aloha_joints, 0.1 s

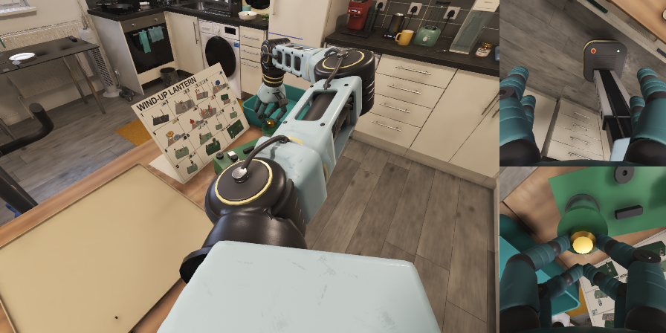R joints 72 124 -90 64 -74 76 90, 81 -774 185, 5 -7 -100, 88 48 1, 20, tips 18 -18 130, 19 18 131, -19 5 127, -19 -5 126. L joints 125 68 -94 129 -61 104 -26, 329 226 345, 0 0 -100, 0 -100 0, 112, tips 19 66 131, 19 -66 131, -19 -66 131, -19 66 131. Torso joints 798. Base. Head -83 44. Camera 61 -84 623, 9 -71 -70, -99 -12 0
[2.183, 1.186, -1.636, 2.248, -1.068, 1.810, -0.454, 1.00, 0.019, 0.066, 0.131, 0.019, -0.066, 0.131, -0.019, -0.066, 0.131, -0.019, 0.066, 0.131, 1.253, 2.165, -1.574, 1.124, -1.288, 1.320, 1.577, 0.18, 0.018, -0.018, 0.130, 0.019, 0.018, 0.131, -0.019, 0.005, 0.127, -0.019, -0.005, 0.126, 0.798, 0.000, 0.000, 0.000, -1.450, 0.767]

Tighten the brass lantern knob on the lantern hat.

[2.183, 1.188, -1.636, 2.248, -1.068, 1.811, -0.455, 1.00, 0.019, 0.066, 0.131, 0.019, -0.066, 0.131, -0.019, -0.066, 0.131, -0.019, 0.066, 0.131, 1.187, 2.166, -1.565, 1.128, -1.296, 1.317, 2.275, 0.05, 0.018, 0.002, 0.122, 0.018, -0.011, 0.116, -0.019, -0.008, 0.119, -0.019, 0.008, 0.118, 0.798, 0.000, 0.000, 0.000, -1.448, 0.766]
